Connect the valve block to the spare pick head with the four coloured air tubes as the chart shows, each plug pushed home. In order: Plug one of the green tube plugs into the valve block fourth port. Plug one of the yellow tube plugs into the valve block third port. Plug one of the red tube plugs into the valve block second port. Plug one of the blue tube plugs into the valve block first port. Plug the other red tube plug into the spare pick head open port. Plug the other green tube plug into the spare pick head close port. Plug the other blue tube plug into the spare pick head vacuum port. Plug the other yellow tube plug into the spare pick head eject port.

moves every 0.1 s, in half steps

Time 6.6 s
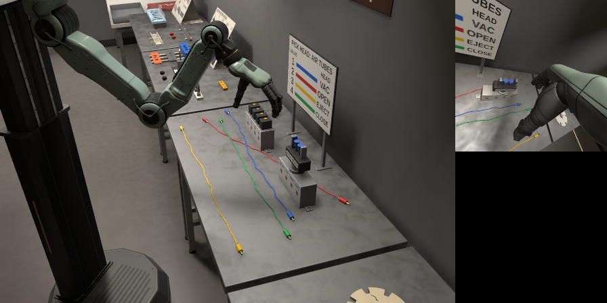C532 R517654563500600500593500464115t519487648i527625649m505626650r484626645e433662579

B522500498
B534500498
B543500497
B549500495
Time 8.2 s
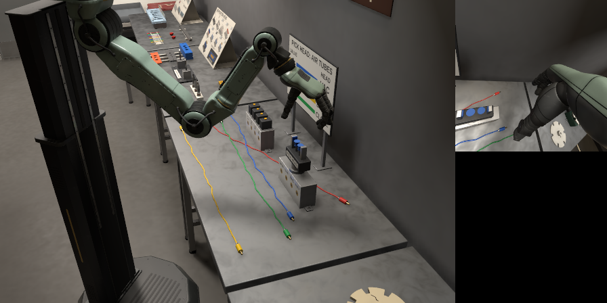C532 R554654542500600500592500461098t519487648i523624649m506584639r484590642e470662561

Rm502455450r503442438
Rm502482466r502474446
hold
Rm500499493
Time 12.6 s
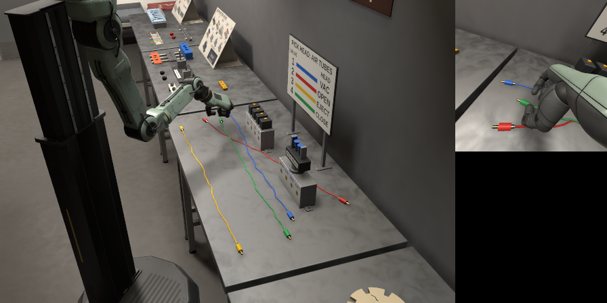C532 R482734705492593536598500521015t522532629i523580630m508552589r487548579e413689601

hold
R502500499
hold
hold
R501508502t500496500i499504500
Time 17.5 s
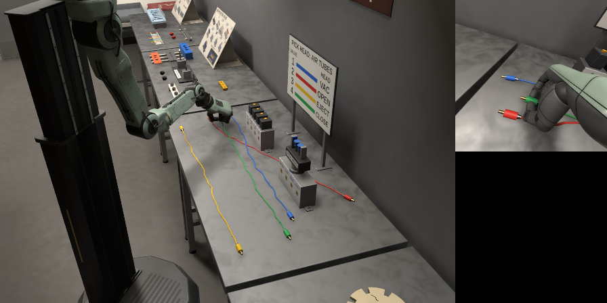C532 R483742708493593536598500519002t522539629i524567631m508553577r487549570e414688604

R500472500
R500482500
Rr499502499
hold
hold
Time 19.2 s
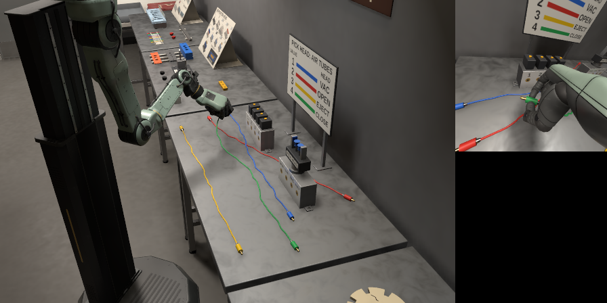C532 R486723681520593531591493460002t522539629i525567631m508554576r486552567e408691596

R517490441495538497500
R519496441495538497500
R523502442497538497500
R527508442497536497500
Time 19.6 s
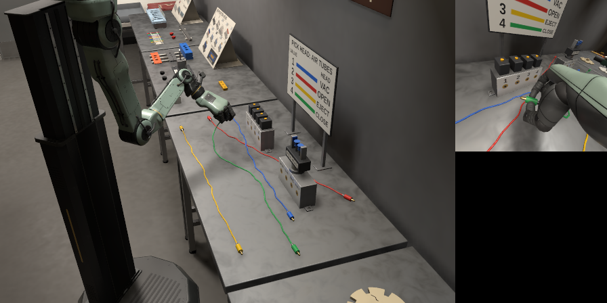C532 R491722667530593522576491436002t522539629i525567631m508554576r486552567e409691597

R530514444496536495500
R530518446496538495500
R533518447497538497500
R535520446497536497500
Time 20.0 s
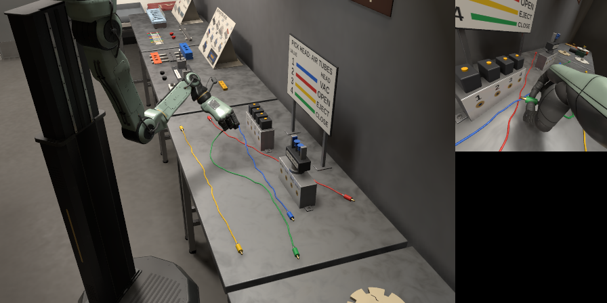C532 R498725655537592511555488417002t522539629i525567631m508554576r486552567e412690599

R535522448497538497500
R534524457497536497500
R532524466497532497500
R532522472497528497500
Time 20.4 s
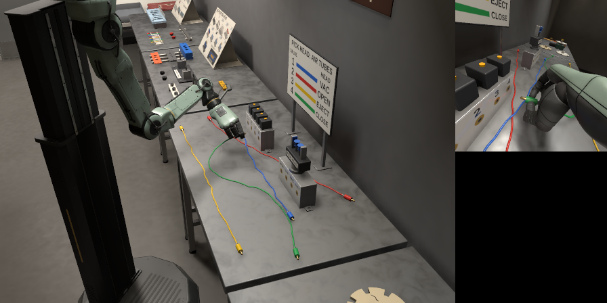C532 R506731644541591499530485406002t522539629i525567631m508554576r486552567e418688603

R529518485498518499500
R522514498
R513506501500502500500
hold
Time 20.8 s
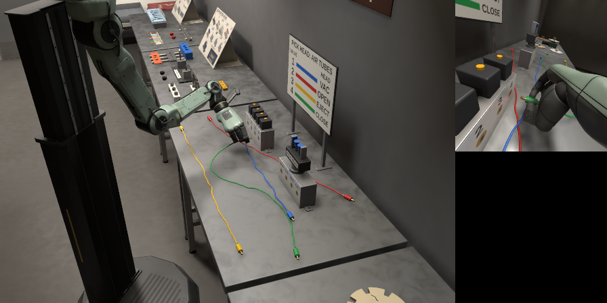C532 R511734642542591494522484404002t522539629i525567631m508554576r486552567e423686607

hold
R498500501
hold
hold
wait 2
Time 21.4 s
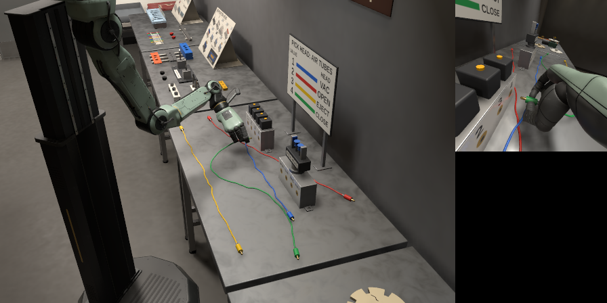C532 R511734642542591494522484404002t522539629i525567631m508554576r486552567e423686607

R510502499
R519502501499500502500
R523502500499502502500
R521502500501502502500
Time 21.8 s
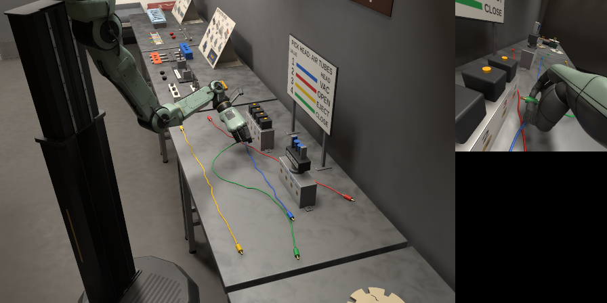C532 R514734642541591493521483404002t522539629i525567631m508554576r486552567e425684609

hold
R502500499
hold
hold
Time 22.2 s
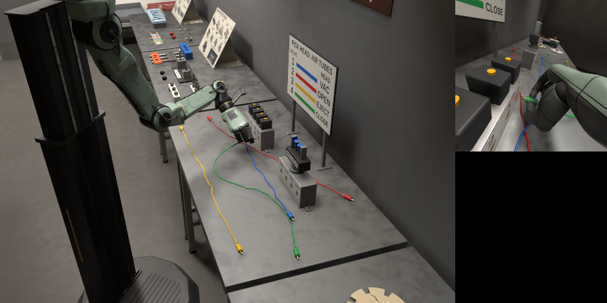C532 R516734642540591494521484404002t522539629i525567631m508554576r486552567e426684609

hold
hold
hold
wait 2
R502500501
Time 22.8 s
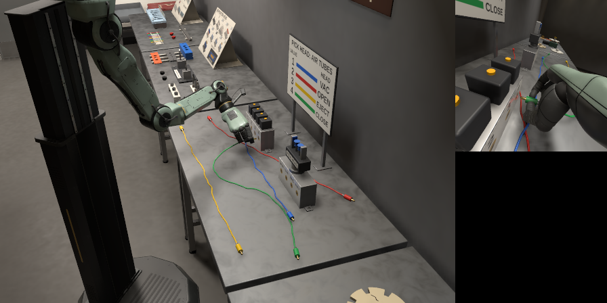C532 R516734642540591494521484404002t522539629i525567631m508554576r486552567e426684609

R507500502
R509498502
R507498502
R507500502
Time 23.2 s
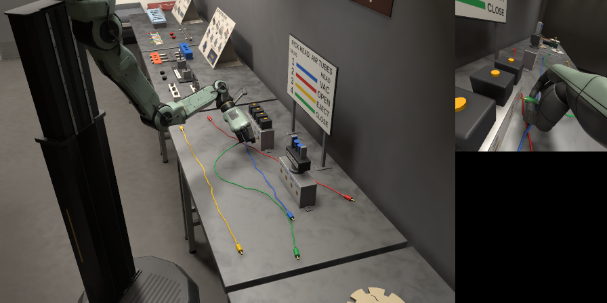C532 R517734643540591494521484404002t522539629i525567631m508554576r486552567e427683610

R507500502
R504498501
R504498501
R504500501
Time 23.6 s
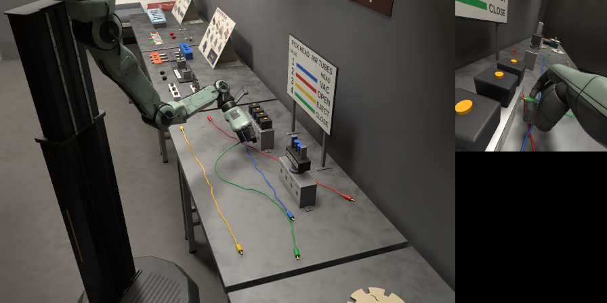C532 R519734643540591494521484404002t522539629i525567631m508554576r486552567e428682611

R504500501
hold
R502500501
hold
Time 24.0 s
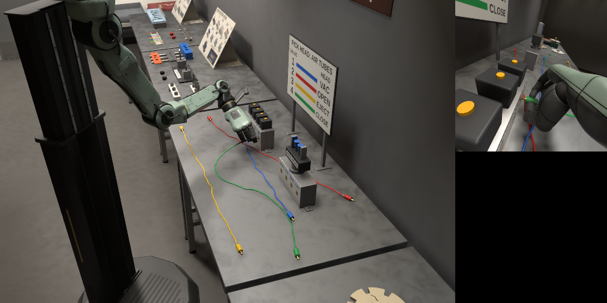C532 R519734643540591494521484404002t521539629i525567631m508554576r486552567e429682611

hold
R505500505t502512495i502488494
R510500507t503518492i503483490m500500501r500499501
R510500507t504520490i504481488
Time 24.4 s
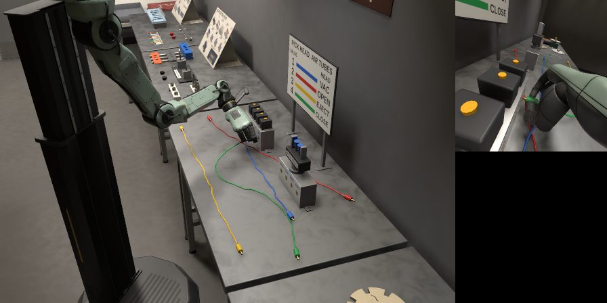C532 R520734644540591494521484404002t521540628i525567631m508554576r486552568e429682612

R510500507t503520490i504480487
R510498507m500500499r500500499
R510498507
R513500509
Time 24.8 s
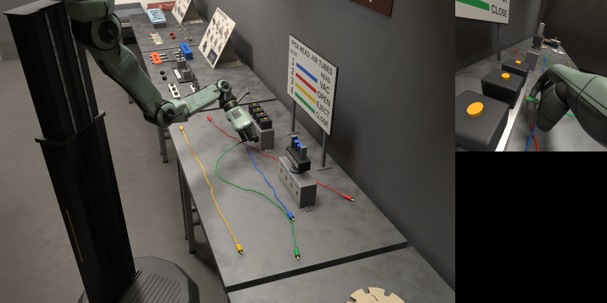C532 R520734644540591493521484404001t521540628i525567631m508554576r486551568e430681613

R515500508
R515500510
R517500510
R520500511
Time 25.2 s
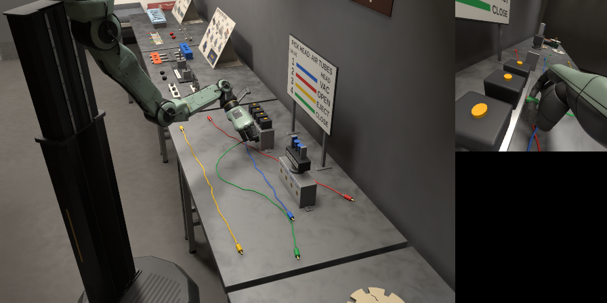C532 R521734644540591493521484403001t520540628i525567631m508554575r486551567e431681613

R519500509
hold
hold
R507500504t504515493i503485491
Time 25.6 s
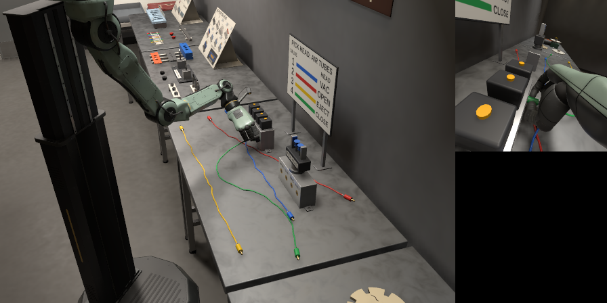C532 R522734644540591493521484404001t520540628i525567631m508554575r486551567e432680614

R500500500t501505498i501494498
R498500501t499500500i501500500
Rt499500500
Rt500500499i500500499
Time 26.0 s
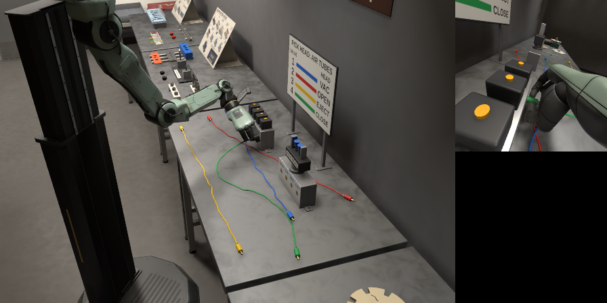C532 R522734644541591494521484404003t520539629i525569632m508554575r486551567e431681613

R499500498t500499499i500500499
R495490497t500497499i499502499
R489478497t501493500i499508499m500499504r500499503
R476460496500496500500t502490501i498512499m500499507r501498507
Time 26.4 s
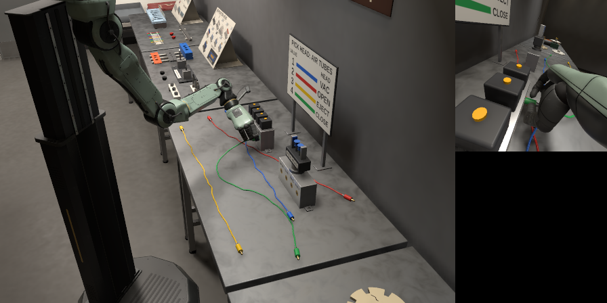C532 R520732644540591494521484404009t520535628i524572631m508553576r486551568e430682612

R466446497501490502500t502495501i499508500m500501508r501498509
R457454504501480502500t501500500m500500507r500498507
R453468511501470502500t501503500m500500506r500499505
R451480516501466502500m500499505r500500503
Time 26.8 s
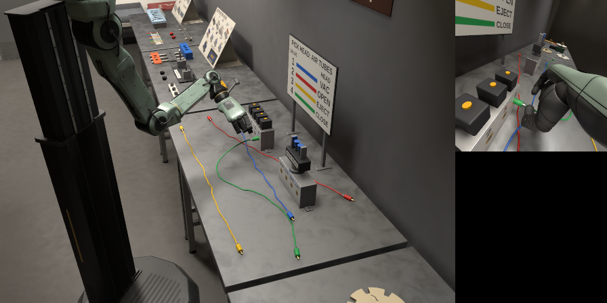C532 R511722645539592501536485408016t522531629i523580630m508553586r486548578e421687605

R450488521501464504500
R444492524501464504500
R443492527503466503500
R441494527503466503500
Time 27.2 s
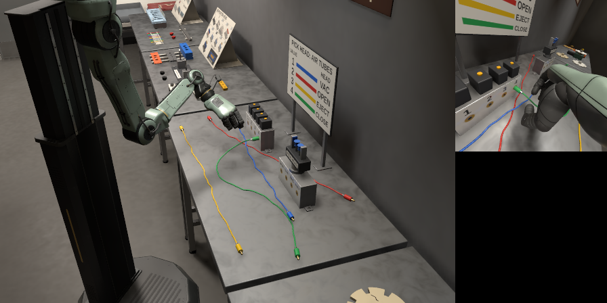C532 R499720651535593512560488421015t522532629i523580631m508552589r487549579e411691596

R440496530501464504500
R438496532501464504500
R438496532503464503500
R438498532504464505500
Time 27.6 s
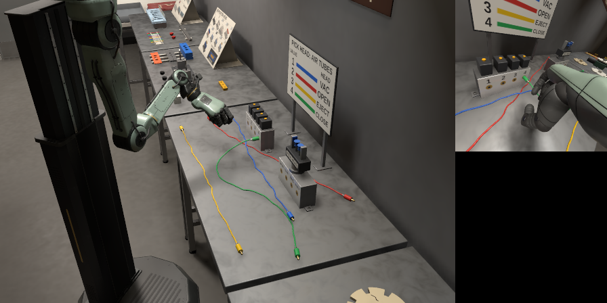C532 R485719658528593522579490440015t522532629i523580631m508552589r487549579e404693587

R438496532504464505500
R437496534503464503500
R437498534503464503500
R439500534504464505500
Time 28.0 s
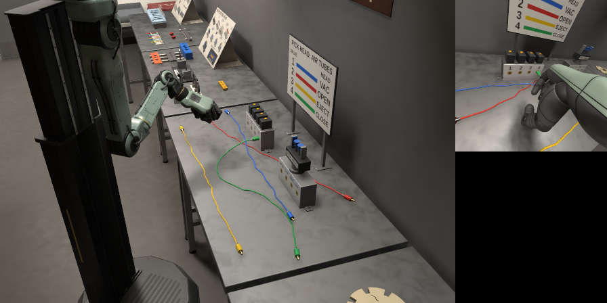C532 R470718666519594529593493464015t522532629i523580631m508552589r487549579e399693580

R441500533504464505500
R443500533502464506500
R443502535502464506500
R445504534503466503500
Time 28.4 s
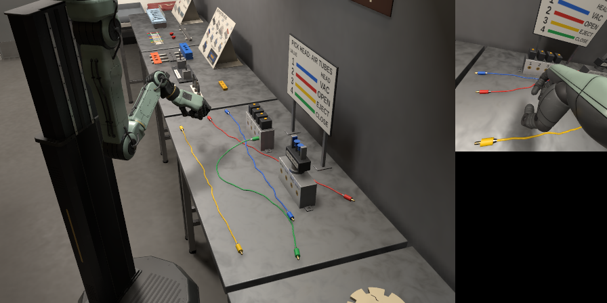C532 R457718674507594534599496491015t522532629i523580631m508552589r487549579e398693575

R447504534503464503500
R453506532504464505500
R459508530504466505500
R466512526504470505500
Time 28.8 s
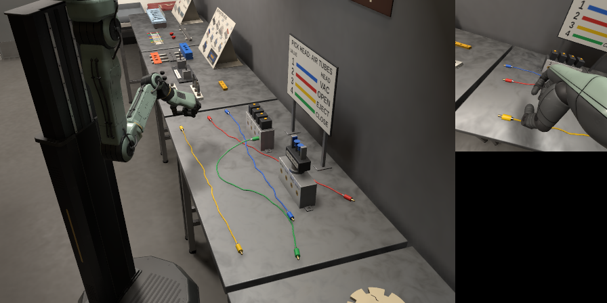C532 R445719681495593536598498518015t522532629i523580631m508552589r487549579e397693572

R473514522503474503500
R483516519501482502500
R490516515501490502500
hold
